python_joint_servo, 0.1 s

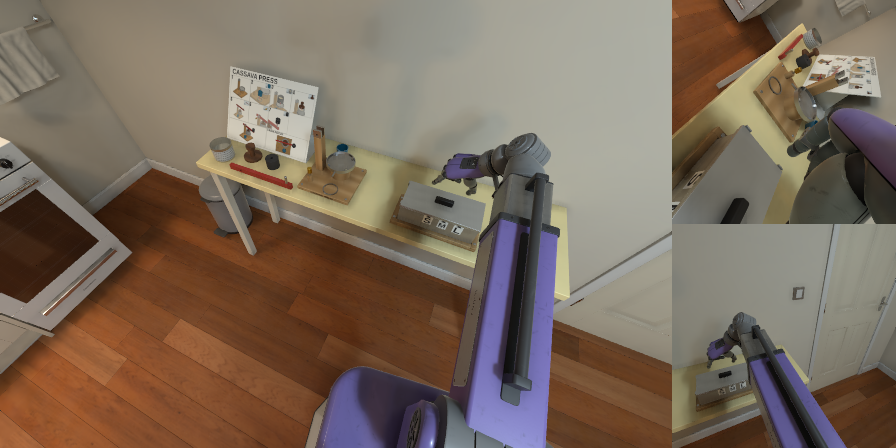R joints 7 98 84 36 -80 -95, 673 27 230, 32 -7 -94, 17 99 -2, 54, tips 15 -2 122, 15 97 121, 7 36 87, -9 31 78, -18 32 70. Torso joints 646. Base. Head 16 53. Camera 27 191 817, 58 16 -80, 27 -96 0
arm.servo_j([0.127, 1.715, 0.084, 0.625, -1.394, -1.654])
arm.gripper.move(0.054)
arm.move_thumb(0.015, -0.002, 0.122)
arm.move_index(0.015, 0.097, 0.121)
arm.move_middle(0.007, 0.036, 0.087)
arm.move_ring(-0.009, 0.031, 0.078)
arm.move_little(-0.018, 0.032, 0.070)
torso.move(0.646)
base.move(0.000, 0.000, 0.000)
head.move(0.278, 0.925)

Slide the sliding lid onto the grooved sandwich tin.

finish()
